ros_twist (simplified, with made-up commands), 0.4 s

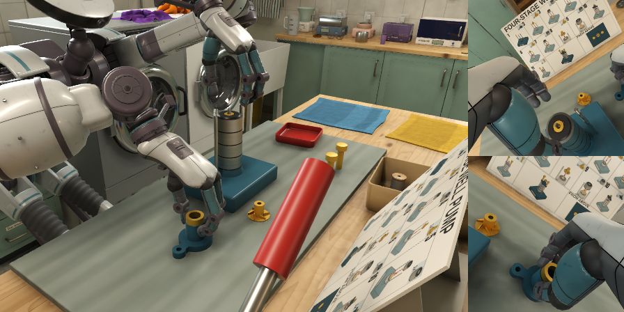R 718 -370 962, 3 1 -100, 98 -22 2, 24, tips 22 36 152, 33 78 154, 9 83 154. L 701 -156 1142, 0 1 -100, -97 25 0, 69, tips 21 -14 153, 33 -103 154, 9 -103 154. Camera 988 -890 1374, -32 84 -44, 93 36 1

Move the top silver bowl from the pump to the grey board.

right_twist: {linear: {x: 0.001, y: 0.000, z: -0.002}, angular: {x: 0.00, y: 0.00, z: 0.00}}
right_gripper: {position: 0.010}
right_thumb: {thumb_x: 0.000, thumb_y: 0.000, thumb_z: 0.000}
right_index: {index_x: 0.000, index_y: 0.000, index_z: 0.000}
right_middle: {middle_x: 0.000, middle_y: 0.000, middle_z: 0.000}
left_twist: {linear: {x: 0.000, y: -0.001, z: -0.114}, angular: {x: 0.00, y: -0.01, z: -0.01}}
left_gripper: {position: 0.069}
left_thumb: {thumb_x: 0.000, thumb_y: 0.000, thumb_z: 0.000}
left_index: {index_x: 0.000, index_y: 0.000, index_z: 0.000}
left_middle: {middle_x: 0.000, middle_y: 0.000, middle_z: 0.000}
